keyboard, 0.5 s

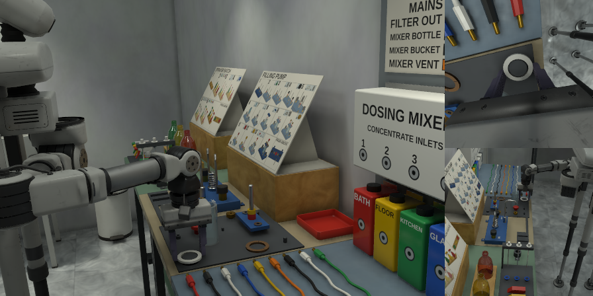R -103 466 928, -1 100 0, -95 -1 -30, 57. Base. Camera 485, -1 23 97, 100 5 0

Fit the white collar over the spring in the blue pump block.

> r35 x6
